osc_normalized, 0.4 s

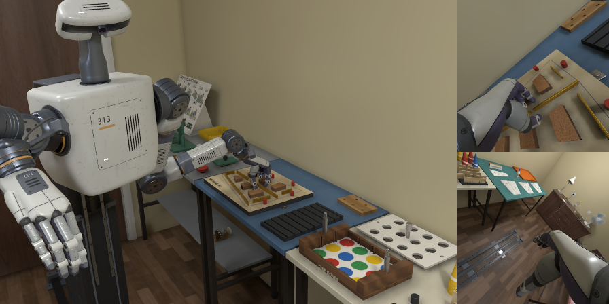R 445 -368 369, 0 0 -100, 100 0 0, 96, tips 15 -12 123, 21 106 124, 4 106 125, -13 107 122, -28 104 102. L 106 619 34, 0 0 -100, -36 -93 0, 16, tips 15 -25 124, 16 -69 125, 7 -44 71, -10 -40 63, -22 -40 57. Base. Camera 1075 -665 751, -62 71 -34, 76 65 -5

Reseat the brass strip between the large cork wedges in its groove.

[0.000, 0.000, 0.000, 0.000, 0.000, 0.000, -1.00, 0.000, 0.000, 0.000, 0.000, 0.000, 0.000, 0.000, 0.000, 0.000, 0.000, 0.000, 0.000, 0.000, 0.000, 0.000, 0.000, 0.000, 0.025, 0.000, 0.000, 0.000, 0.65, 0.000, 0.000, 0.000, 0.000, 0.000, 0.000, -0.003, 0.001, 0.014, 0.000, 0.000, 0.012, 0.004, 0.001, 0.013, 0.000, 0.000, 0.000]
